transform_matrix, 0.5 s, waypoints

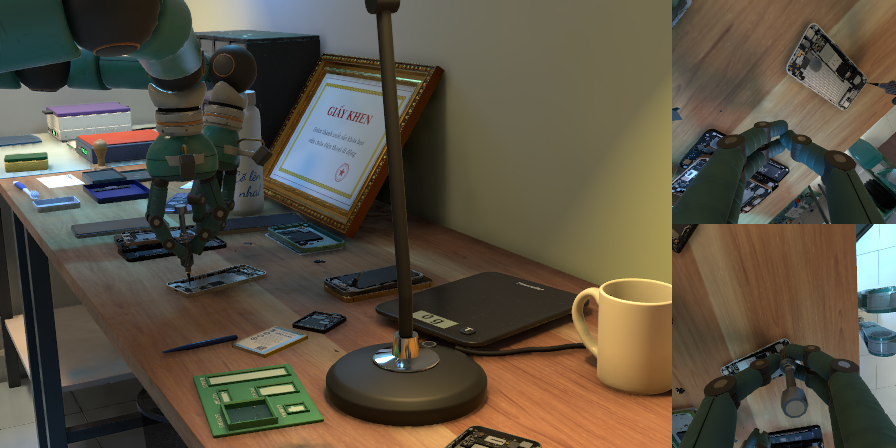R 512 -120 72, 0 0 -100, -99 16 0, 4, tips 0 -11 145, 12 10 146, -12 11 146. L 581 20 56, -28 -12 -95, -70 -65 29, 0, tips 0 4 144, 12 -4 146, -12 -5 146. Base. Camera 172 -1256 391, 43 87 -25, 90 -45 -2
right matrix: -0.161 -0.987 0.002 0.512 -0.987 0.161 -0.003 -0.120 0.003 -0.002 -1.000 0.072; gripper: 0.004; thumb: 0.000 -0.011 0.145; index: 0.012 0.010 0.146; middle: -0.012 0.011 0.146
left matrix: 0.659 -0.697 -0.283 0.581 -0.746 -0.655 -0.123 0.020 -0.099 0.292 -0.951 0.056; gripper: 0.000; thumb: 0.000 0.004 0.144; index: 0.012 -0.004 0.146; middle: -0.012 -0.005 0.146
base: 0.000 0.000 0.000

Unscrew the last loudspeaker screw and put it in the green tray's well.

right matrix: -0.787 -0.617 0.003 0.509 -0.617 0.787 -0.004 -0.122 0.000 -0.005 -1.000 0.072; gripper: 0.000; thumb: 0.000 0.008 0.136; index: 0.012 -0.002 0.141; middle: -0.012 -0.006 0.138
left matrix: 0.658 -0.697 -0.283 0.581 -0.746 -0.654 -0.123 0.020 -0.099 0.292 -0.951 0.056; thumb: 0.000 0.003 0.144; index: 0.012 -0.002 0.146; middle: -0.012 -0.004 0.145
